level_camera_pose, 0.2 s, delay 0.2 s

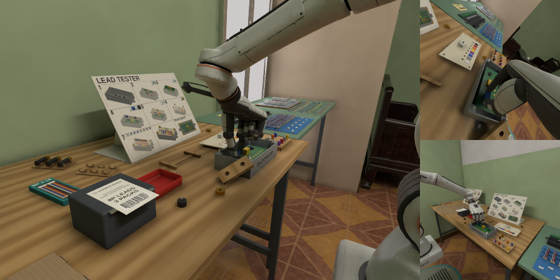R 93 264 717, 5 100 4, 64 -6 77, 5, tips 18 45 175, 23 80 177, 10 64 89, -15 61 79, -32 59 72. Base. Camera 317, 1 31 95, 100 -2 0
R523566429505600504564494577005t500500500i500500500m500500500r500500500l500500500 B500500500

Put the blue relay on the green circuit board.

R524569429505600504564494577000t507542483i508459479r501500500l501500500
